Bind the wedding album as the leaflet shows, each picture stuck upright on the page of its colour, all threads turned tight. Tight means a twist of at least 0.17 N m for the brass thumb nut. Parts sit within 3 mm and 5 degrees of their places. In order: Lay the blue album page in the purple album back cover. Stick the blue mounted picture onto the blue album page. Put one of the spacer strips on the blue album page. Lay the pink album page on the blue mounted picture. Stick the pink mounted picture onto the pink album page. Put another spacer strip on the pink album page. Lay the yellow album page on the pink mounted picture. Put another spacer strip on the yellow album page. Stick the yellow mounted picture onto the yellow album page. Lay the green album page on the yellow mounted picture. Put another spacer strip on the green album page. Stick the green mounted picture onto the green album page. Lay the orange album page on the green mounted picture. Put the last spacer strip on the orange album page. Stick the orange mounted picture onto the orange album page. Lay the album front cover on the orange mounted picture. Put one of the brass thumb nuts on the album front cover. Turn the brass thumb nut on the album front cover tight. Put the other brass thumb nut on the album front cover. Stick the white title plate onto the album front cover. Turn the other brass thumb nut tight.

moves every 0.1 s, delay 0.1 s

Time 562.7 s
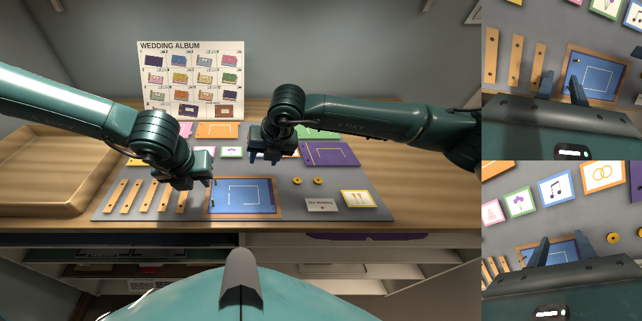C544 R515595348491595529599510498055e590543305 L473594326510595531599489501031e402508294 E500544

R502503539486499495500 L479503501484501505500
R502503534488499496500 L482502500486501504500
R501502526490499497500 L486502500489502504500
R502501517494499498500 L491501501493501503500
R501501511497500498500 L494501501496500502500
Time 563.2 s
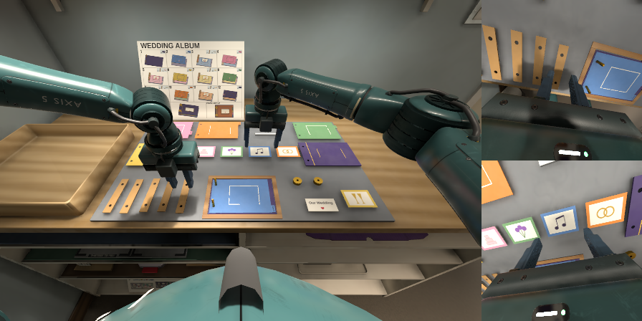C544 R516597367498600503600502499082e568542312 L462596326502600504600498499031e400511294 E500544

R501501505 L497500500498500501500
hold
hold
hold
hold
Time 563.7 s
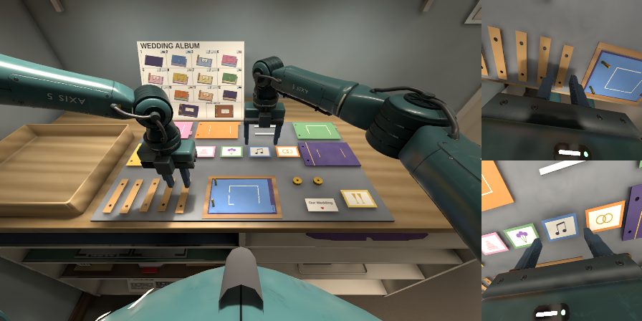C544 R516597370500600500600500499082e563542312 L461596327500600500600500499031e400512294 E500544

R500507501 L501507499
R500513502500499500500 L502514499
R500517503 L502518499e502511506
R500518502 L501518498e498516505
R500515501 L501514499e498514504
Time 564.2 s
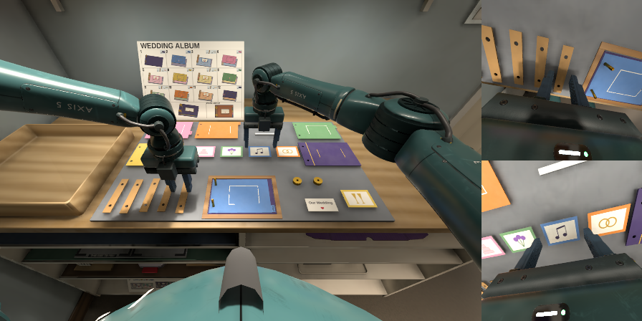C544 R516601371500600500600500500082e562544312 L461601326500600500600500499031e401514296 E500544

R500510500 L500510500
R500506500 L500506500
hold
hold
R500500500500500500486 L500500500500500500482
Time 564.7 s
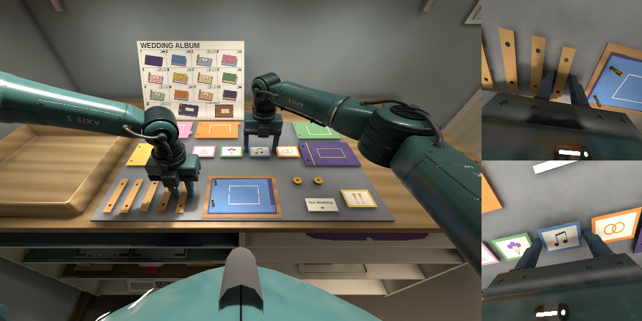C544 R516606371500600500600500500082e562547312 L462606326500600500600500499031e400518297 E500544

hold
hold
hold
hold
hold
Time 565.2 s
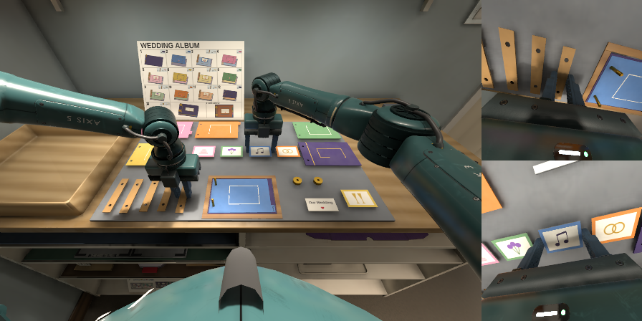C544 R516606371500600500600500500074e562547312 L462606326500600500600500499019e400518297 E500544

R500495500 L500493500
R500488499 L502486500
R500480495 L509478501
R500475489 L518474503
R500481476 L527483505
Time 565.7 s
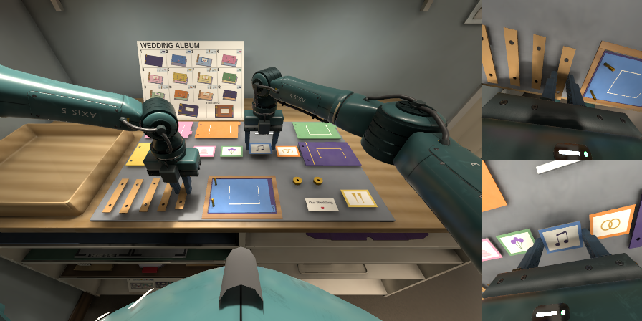C544 R516601370500600500600500500074e563544312 L463600326500600500600500499019e401516297 E500544

R500490463 L530495505500499500500
R501497458 L524500503
R501500458 L515501502
R500501464
R500501472
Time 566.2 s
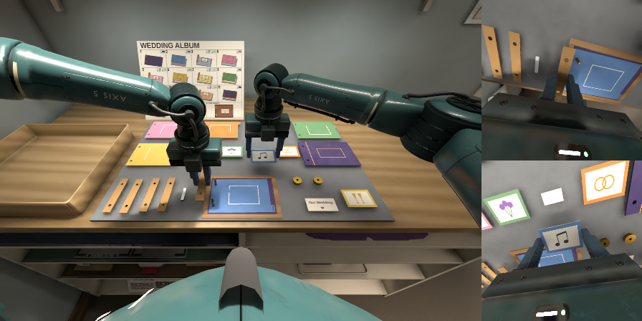C544 R516596351500600501600500500074e578542309 L476596328500600500600500500019e411514302 E500544

R500501481 L500500500
R500501488
hold
hold
R499500500
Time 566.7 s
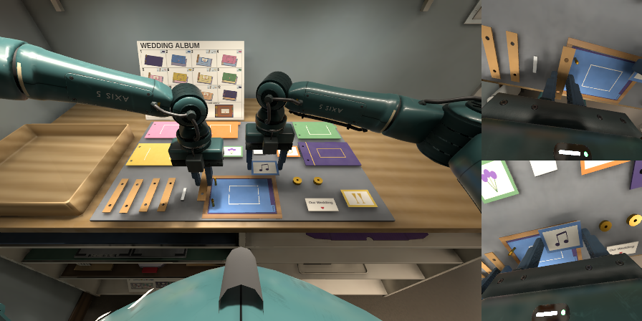C544 R516596342500600500600500500074e583543308 L476596328500600500600500500019e411514302 E500544

hold
hold
hold
L507502499
L514505497
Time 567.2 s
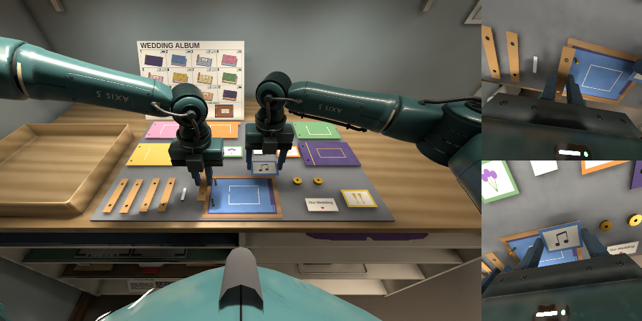C544 R516596342500600500600500500074e583543308 L477596328500600500600500500019e411514302 E500544

L514506497
L511506498
L506507499
L502507499e504500502
L500505500
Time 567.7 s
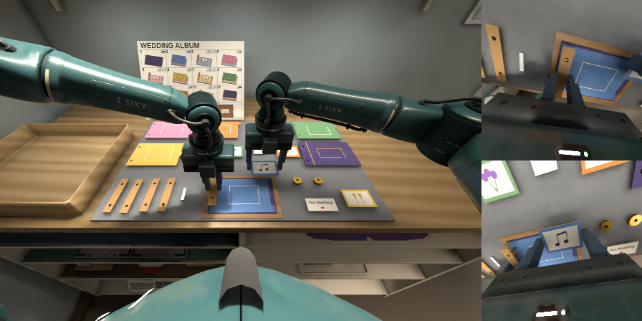C544 R516597342500600500600500500074e583543308 L482599327500600500600500500019e416516305 E500544

L500504500
hold
hold
hold
L500505500
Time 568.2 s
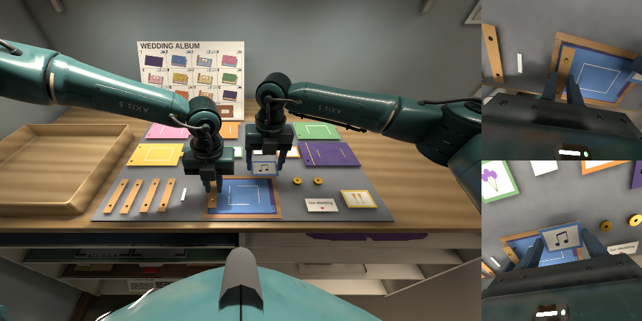C544 R516597342500600500600500500074e583543308 L482601327500600500600500500019e417516305 E500544

L500510500
L499512500
L499510500500500500510
L500506500
hold
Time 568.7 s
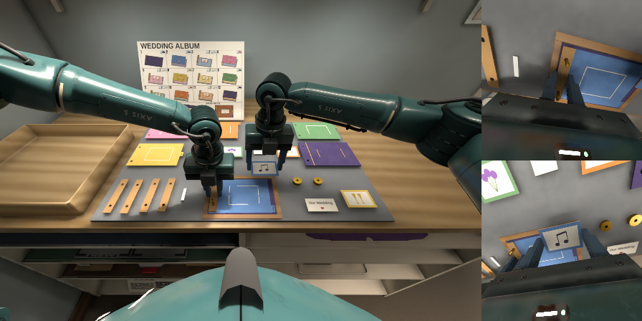C544 R516597342500600500600500500074e583543308 L482606327500600500600500500024e418518306 E500544

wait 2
L500499500
L500498500
L500492500
L500485501
L496477506502500500500
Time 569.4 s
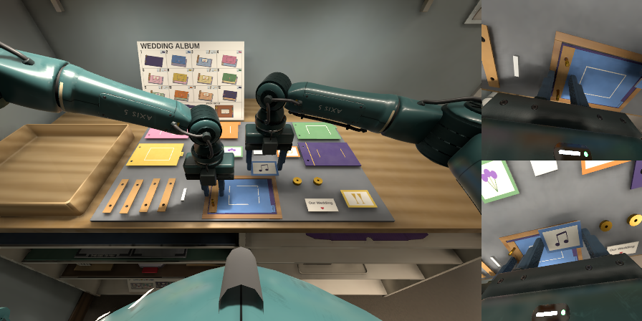C544 R516597342500600500600500500074e583543308 L482605327500600500600500500029e417518306 E500544

R500500499 L491473515504500499521
R496500495 L483481530508499498500
R490500491 L476493544511499497500
R482500484 L477498551513499496500e487504495
R476500477 L481499553514498496500e491505497
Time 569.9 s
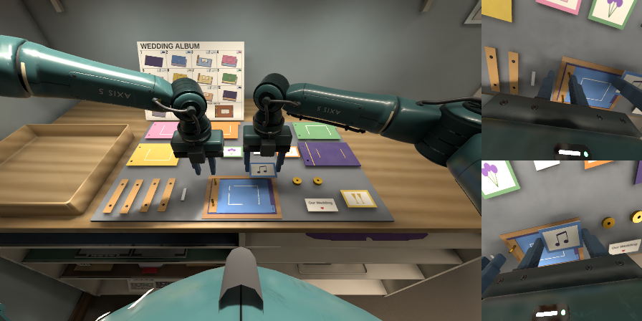C544 R514597340500600500600500500074e582543308 L475595340503599512600497501029e410515302 E500544

R476500475 L485498556515498496500e497507501
R478500478 L489499557515498496500
R484500484 L495499558516499496500
R491500491 L499498558516499496500
R496500496 L501498557516498496500
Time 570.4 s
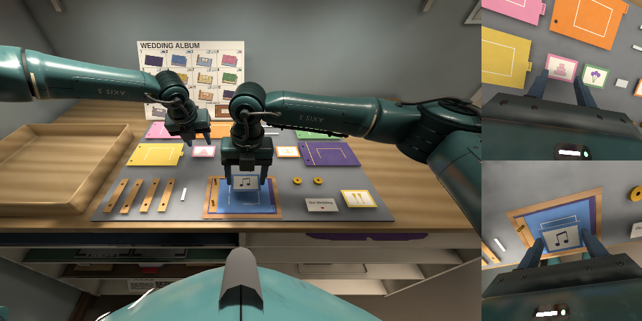C544 R502597328500600500600500500074e575543310 L468594371510592538599488502050e409519303 E500544

L501498556516498496500
L501499550514499496500
L501499541512499497500
L501499528508499498500e513508506
L502499516505500499500
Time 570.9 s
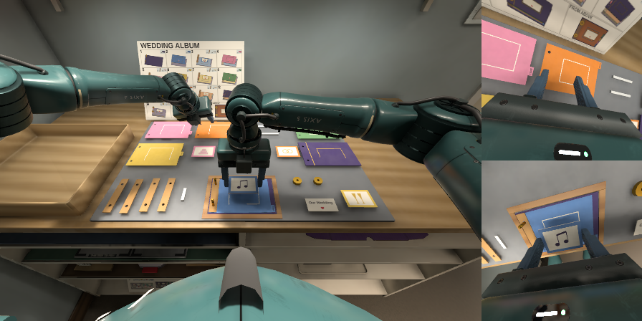C544 R501597327500600500600500500074e574543310 L468593399515578561598481501050e417528308 E500544

L502499508503500499500
hold
hold
hold
R501507500
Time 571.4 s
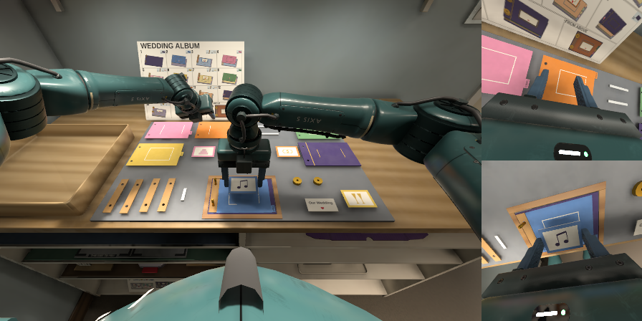C544 R501597327500600500600500500074e574544311 L468592404516575564598479500050e419529309 E500544

R501514500
R501519500
R501520501
R501516501
R501511500
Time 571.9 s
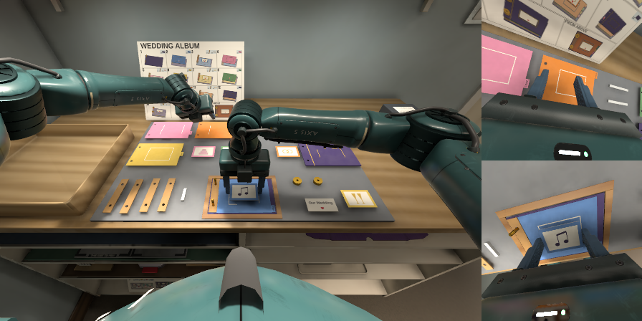C544 R502605327500600500600500500074e575547310 L469592404516575564598479500050e419529309 E500544

R500506500
R500502500500499500510
R500500500500499500508
hold
R500500500
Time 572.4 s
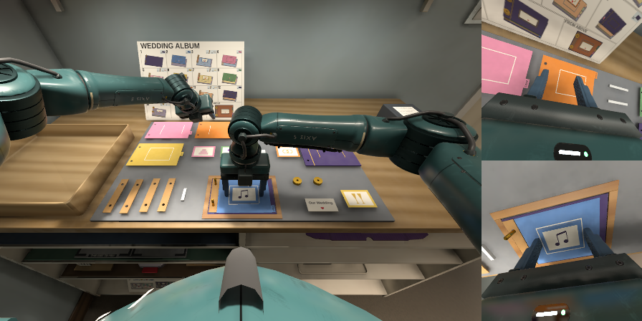C544 R502607327500600500600500501082e575549310 L469592404516575564598479500050e419529309 E500544

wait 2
R500497500
R500495500500500500464
R500495500
R500497500
hold
R500500500
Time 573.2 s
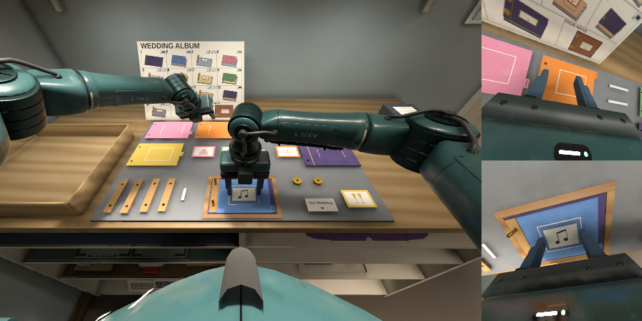C544 R502606327500600500600500501062e575548310 L469592404516575564598479500050e419529309 E500544

R500502500
R500504500
R500505500
R500505500
R500505500
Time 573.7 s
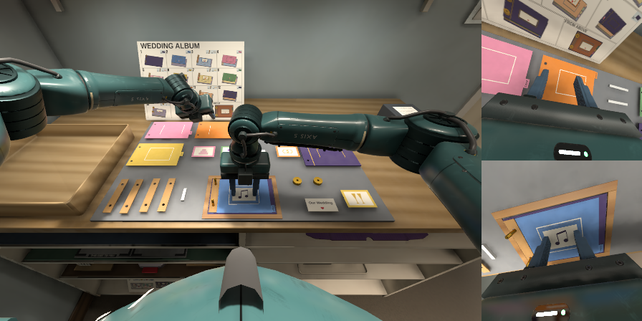C544 R502607327500600500600500501046e575549310 L469592404516575564598479500050e419529309 E500544

R500506500
hold
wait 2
R500499500
R500490501500500500500
R500477506502500501500
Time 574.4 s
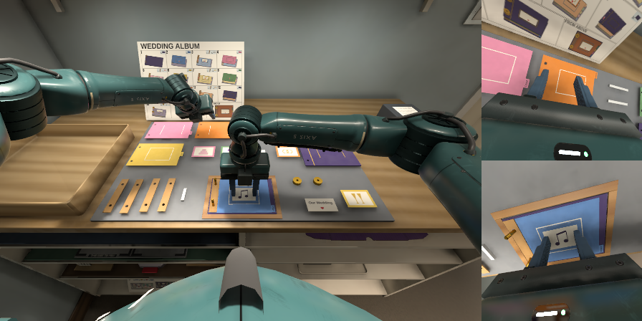C544 R502607327500600500600500501046e575549310 L469592404516575564598479500050e419530309 E500544

R499470515504501502500
R498478532508501502500
R497490548512501503504
R497497555514502504500
R498498557515502505500
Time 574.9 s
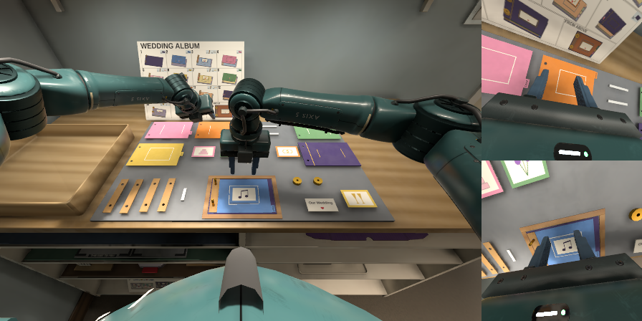C544 R501596341497599512600503500046e574543311 L469592404516575564598479500050e419529309 E500544

R498498558516502505500
R497499558516502504500
R497499557515501504500
R497498557515501505500
R498498557516502505500
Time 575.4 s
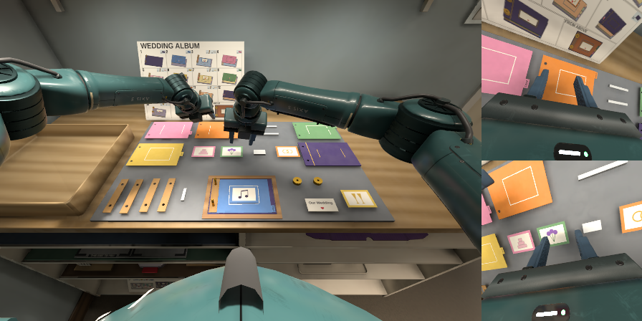C544 R499595373490592539599512499050e569544312 L469592404516575564598479500050e419529309 E500544

R497498555515502504500
R497498548513501504500
R498499539512501503500
R499500527509501502500
R499500516505501502500
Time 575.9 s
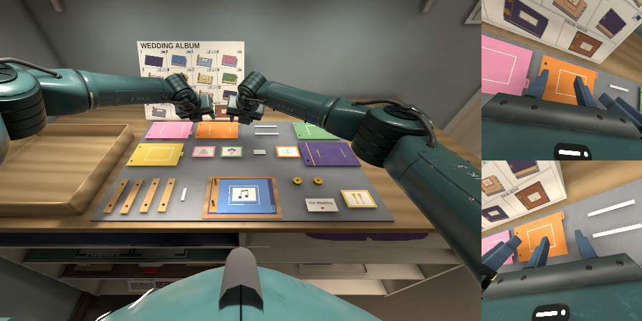C544 R498594400485578560598519500050e558547312 L469592404516575564598479500050e419529309 E500544

R499499508
R499500502501500500500
R500500500
hold
hold
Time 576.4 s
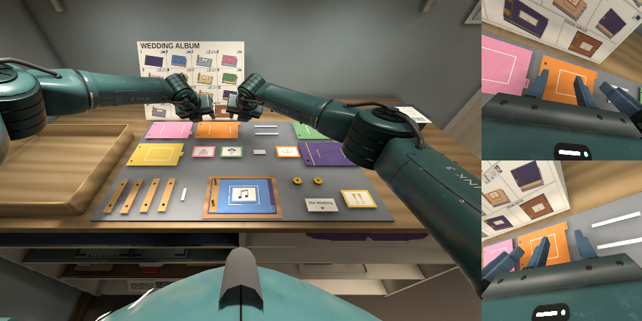C544 R498594405484575564598521500050e555548312 L469592404516575564598479500050e419529309 E500544

B500503500
B500508500
B500513500
B500518500
B500522500
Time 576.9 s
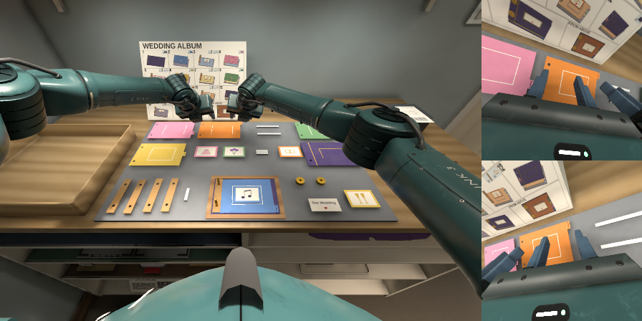C544 R498594405484575564598521500050e555548312 L469592404516575564598479500050e419529309 E500544

B500526500
B500530500
B500532499
B500534499
B500535500
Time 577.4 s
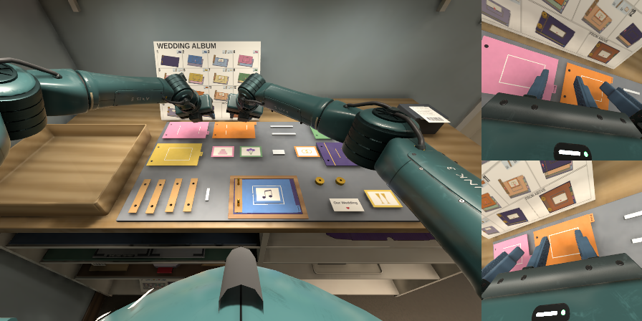C544 R498594405484575564598521500050e555548312 L469592404516575564598479500050e419529309 E500544

B500536500
B500535500
B500534500
B500532500
B500529499
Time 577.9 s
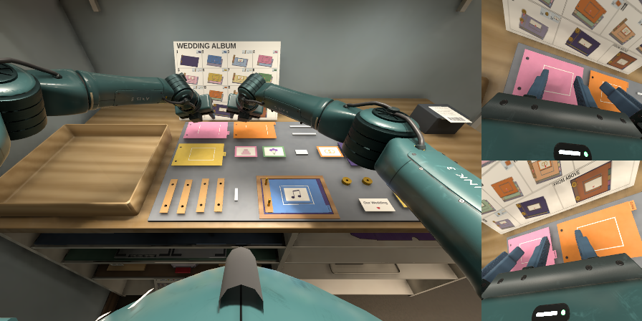C544 R498594405484575564598521500050e555548312 L469592404516575564598479500050e419529309 E500544

B500525499
B500522500
B500517500
B500512500
B500507500
